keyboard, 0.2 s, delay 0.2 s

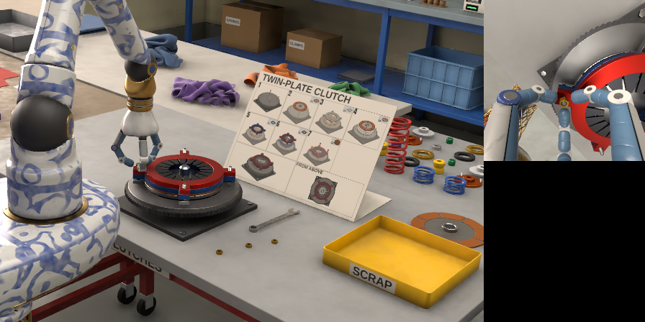R -207 718 1706, -1 100 0, 98 1 -21, 25, tips 0 -20 133, 17 10 132, -18 10 132. Base. Camera 822, 2 37 93, 100 -6 0

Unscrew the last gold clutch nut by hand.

> e26 x9 thumb 0 4 0 index -3 -2 0 middle 4 -3 0
